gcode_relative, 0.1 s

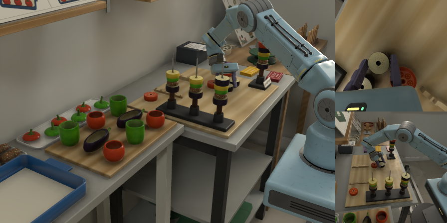R 522 -267 33, -43 45 -79, 72 69 0, 52. Camera -20 1098 636, 45 -78 -45, -86 -51 2

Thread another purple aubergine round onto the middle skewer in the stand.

G91 G1 X0.0 Y0.0 Z0.0 A0.0 B0.0 C0.0 S42.2
